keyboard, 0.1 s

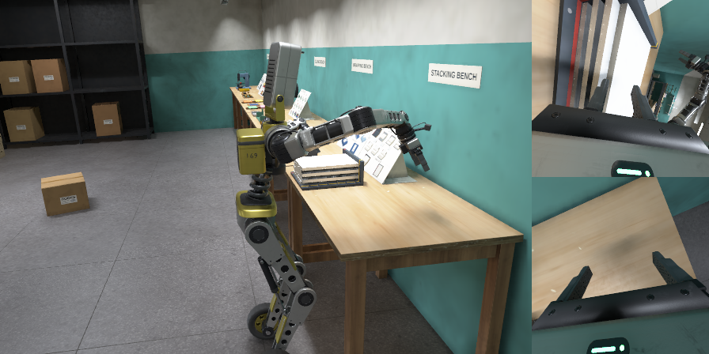R 610 479 1601, 45 89 -10, -5 -8 -100, 107. L 274 551 2257, 43 54 -73, 8 -82 -56, 40. Base. Camera 700, -1 30 95, 100 4 0

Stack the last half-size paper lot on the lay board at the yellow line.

L> a2 r18 w11
